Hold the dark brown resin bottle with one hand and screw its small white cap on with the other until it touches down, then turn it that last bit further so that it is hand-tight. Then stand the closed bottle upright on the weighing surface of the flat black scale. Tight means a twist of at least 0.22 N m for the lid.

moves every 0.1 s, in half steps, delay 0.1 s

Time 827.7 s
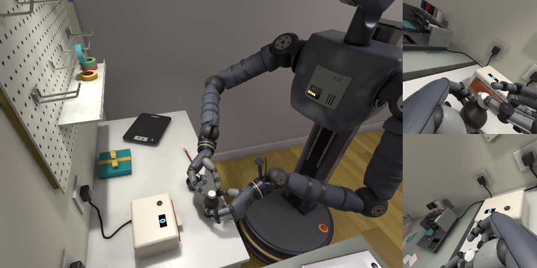C539 R512643356545531416412500453019t515523624i515571625m506544574r490540566l479539559e521623487 L514659354414544526529500596049t515485624i524421625m507421625r490460566l478461559e641655355

R504516501t500512497i501488497m500500498r500501498l500500498 L502500500t500496500i500505500m500505500
R502514500t499494502i499506502m500500502r500500502l500500501 Lt500499500i500501500m500501500
R500512500t498492502l500500501 Lt501488498i499505499m500506498r500500498l501499499
R498512500t497491502i499508502m500500502 Lt502476495i499511498m500512496r500500497l501499498
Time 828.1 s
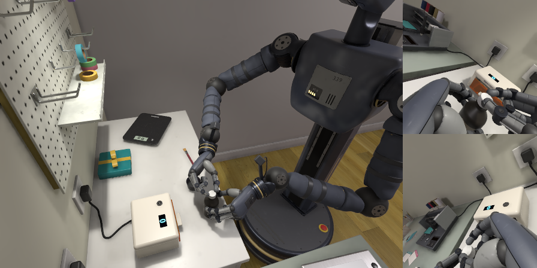C539 R512646356545530416412500453010t517529623i516565624m506543573r490541565l479539558e522625487 L515659354414544526529500596044t515483624i524424625m506424626r490460566l478461559e641655355

R500508500i499503501 Lt502469491i498515497m499515495l501499497
Rt500499500i500501500 L500502500r500500497
R500500500t500501500 Lt502469491i498516497m499517495r500500497l501500498
Rt500502500 Ll500500498
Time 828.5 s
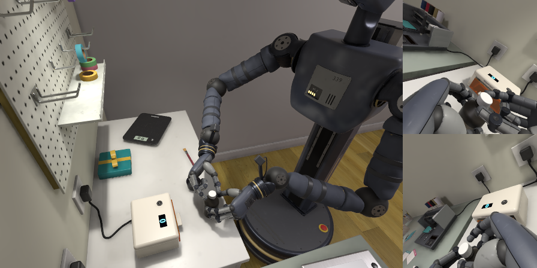C539 R513647356545531416412500453020t515522625i515570626m506543575r490540566l479539559e523626487 L514659354414544526529500596040t516480624i523425625m506425625r490460563l479460556e641655355

Lr500500497l500500498
Ll500500498
hold
Rt500505500i499496500 Lr500499497l500499498
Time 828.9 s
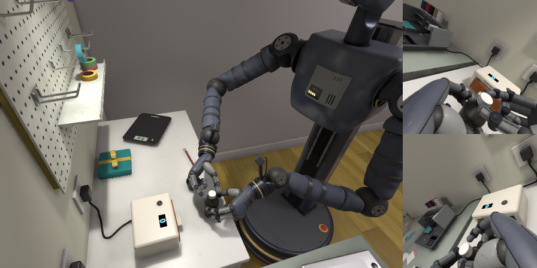C539 R512647356545531416412500453018t515524625i516570626m506543575r490540566l479539559e523626487 L514659354414544526529500596040t515481624i524426625m506426625r490460560l479460554e641655355

Rt500506500i499495500
R502498500i500495500
R500498498t500501500i500494500 Lr500499499l500499499
R496500497i501494500
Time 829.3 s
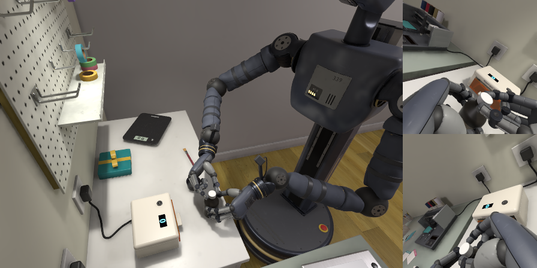C539 R513647356545531416412500453011t515528625i515566626m506543574r490540566l479539559e523626487 L514659354414544526529500596040t516481624i524426625m506426625r490459557l478459552e641655355

Ri500494500
R498500498t501508498i501494498 Lr500499499
Rt502522494i503483494m500500497r500500497l500500498
Rt503533487i505473487
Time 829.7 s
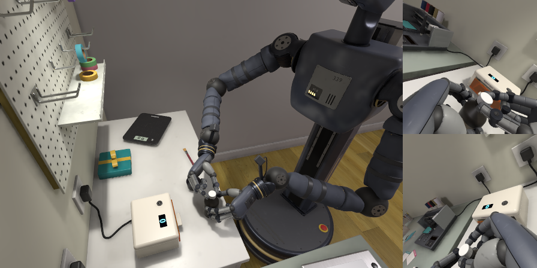C539 R512647356545531416412500453010t515527625i516561625m506543574r490540566l479539559e522626486 L514659354414544526529500596040t516481624i524426625m506426625r490458556l478458551e641655355

Rt504536485i506470485m500500497l501500497
Rt504536485i506469485m500500497r500500497l501501497
R500498500500502500500t504534485i505469484m500500497
R504500501500512500500m500500497r500500497l500500498
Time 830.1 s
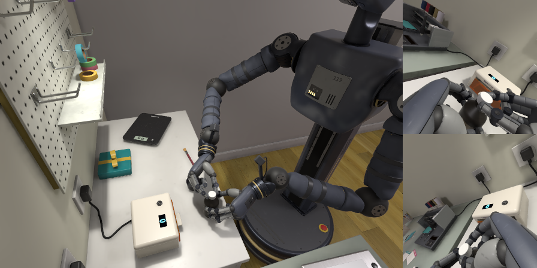C539 R512647356545531416412500453007t515529624i515561625m506544570r491540562l479540556e523626486 L514659354414544526529500596040t516480624i524426626m506425625r490458556l478458551e641655355

R506500501500526500500m500500497r499500497l500500498e557568499
R508500501500530500500
R504500503500530500500t505533486m500500497r500501497l500501498 Lt500470491r499499499
R502498502500524502500
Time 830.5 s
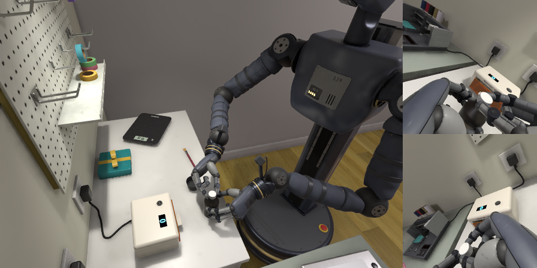C539 R513647356528531409404501471007t514530624i517561626m506544567r490541559l479540553e535640486 L514659354414544526529500596040t516480624i524426626m506425625r490458556l478458551e641655355

R502498500500518502500i505468484m500500497r500501498l500501498
hold
R498498500
R498500500m500501498r500501499l500501499
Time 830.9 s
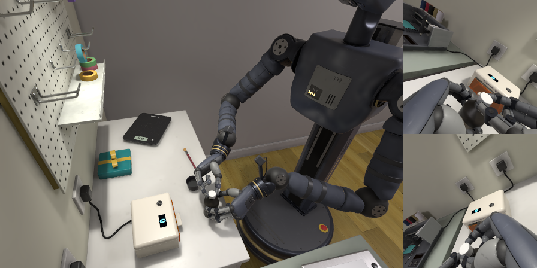C539 R513647356521531407402500478007t514530624i516562626m506544564r490541557l478541552e540644484 L514659354414544526529500596040t515480624i524425626m506425626r490457556l478458551e641655355

hold
R500500500498502500500t506535484i506465481
R502500500500510500500t507537483i507464480r499501499
R504500501500518500500i507463480
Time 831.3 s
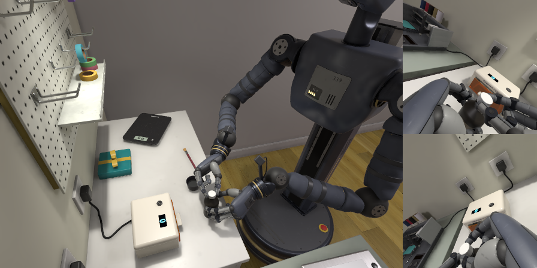C539 R513647356520531407402500479007t514531624i516561626m506545562r490542556l478542551e541644484 L514659354414544526529500596040t514480624i524425626m506425626r490457556l478458551e641655355

R504500501500520500500
R502500500500518500500
hold
hold
